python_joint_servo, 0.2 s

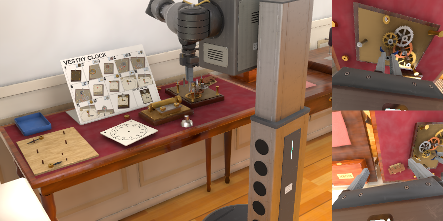R joints 111 53 -110 130 -79 7 165, 412 -336 228, 0 0 -100, 0 100 0, 110. L joints 93 -19 -118 72 -63 11 -101, 479 -98 96, 0 0 -100, -97 23 0, 13. Torso joints 767. Base. Camera -907 1190 738, 71 -58 -39, -65 -76 -5
right.servo_j([1.934, 0.922, -1.928, 2.262, -1.384, 0.127, 2.883])
right.gripper.move(0.110)
left.servo_j([1.621, -0.326, -2.054, 1.249, -1.105, 0.194, -1.761])
left.gripper.move(0.013)
torso.move(0.767)
base.move(0.000, 0.000, 0.000)

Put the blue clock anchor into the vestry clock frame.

left.servo_j([1.611, -0.328, -2.060, 1.242, -1.098, 0.189, -1.764])
left.gripper.move(0.000)
